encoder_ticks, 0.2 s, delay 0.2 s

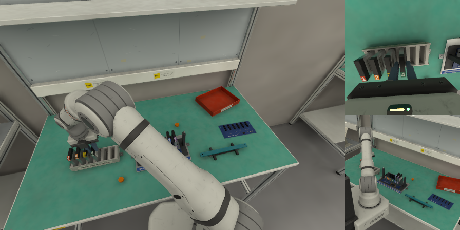R joints -55 52 79 -2 52 45, 432 509 96, 0 -6 -100, 19 -98 6, 19. Torso joints 564. Base. Camera 3 146 775, 68 -4 -73, -5 -100 0
1428,2637,2948,2021,2642,2560,19,564,0,0,2048

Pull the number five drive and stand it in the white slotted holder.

1428,2614,2943,2023,2670,2558,28,565,0,0,2048
